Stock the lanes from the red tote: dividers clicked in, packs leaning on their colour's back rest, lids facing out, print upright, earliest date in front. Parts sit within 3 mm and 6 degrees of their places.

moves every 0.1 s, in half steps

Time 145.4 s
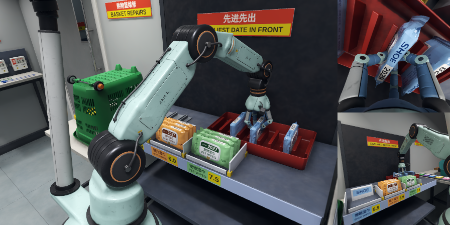C525 R585622457505600497422506562010t500482644i509506641m492506641e517524413

Rt500504499i499498500m502498500
R500498500t500501501i504501503m496501503
R500484500t500500501i504501503m496501503
R500464500i504501502m496500502
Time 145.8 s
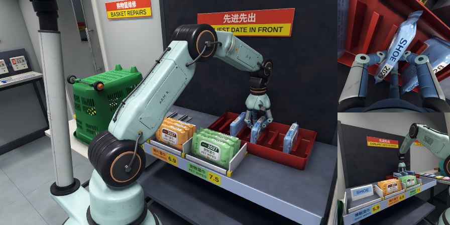C525 R585620457505600497422506562018t500479646i512509644m488509644e516524413

R500432500m497500501
R500404500i502500501
R500392500t500502500i502500501m497499501
R496392500i502500501
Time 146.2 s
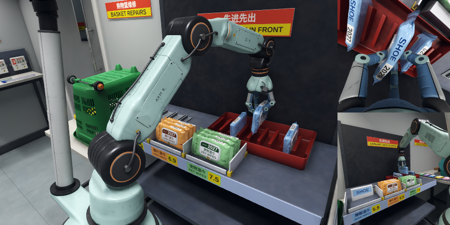C525 R585599457506600497422506562021t500478647i514510645m486510645e513519410

R476414506499508503500t500501500i502500501m498499501
R451438518501518502500t500502499
R421466530500530500500
R395482537501538502500i501499500
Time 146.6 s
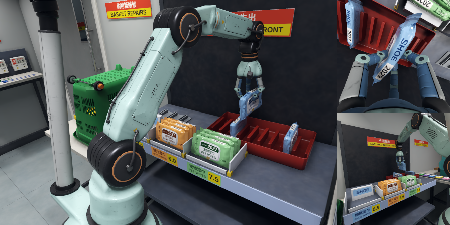C525 R572588462505600497433506574023t500478647i515511646m485510646e505512409

R383494541501542502500
R382498542501544502500
R383500541501544502500t500502500
R382500542502544504500
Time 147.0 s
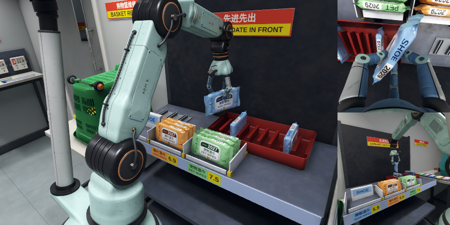C525 R549587471504600497457505590023t500478647i516511646m485510646e493505407

R382500542502544504500
R382500542501544502500
R382500542503544501500
R384500543504544503500
